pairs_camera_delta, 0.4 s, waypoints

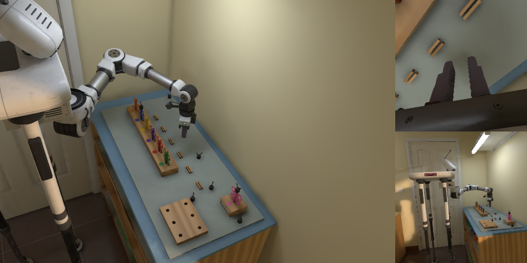R -61 8 1520, -10 74 66, 12 -65 75, 20. Base. Camera 1117, 9 -75 -66

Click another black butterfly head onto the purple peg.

position x=+70 y=+70 z=-12 rotation rx=+1.5 ry=-13.8 rz=-12.8
